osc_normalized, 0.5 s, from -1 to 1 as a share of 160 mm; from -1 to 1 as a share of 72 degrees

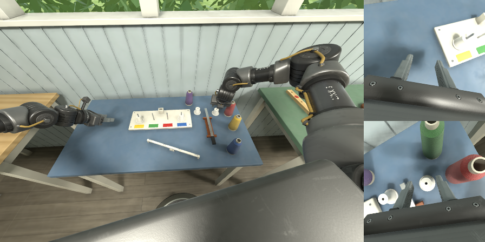R 617 -386 79, 44 -22 -87, -44 -90 0, 50. L 665 287 94, 48 -43 -76, -66 -75 0, 50. Base. Head -14 52. Camera 123 -19 639, 60 -15 -79, -25 -97 0

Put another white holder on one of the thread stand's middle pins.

[0.000, -0.003, -0.122, 0.000, -0.002, -0.002, 0.09, 0.000, 0.000, 0.000, 0.000, 0.000, 0.000, 0.09, 0.000, 0.000, 0.000, 0.000, 0.000]
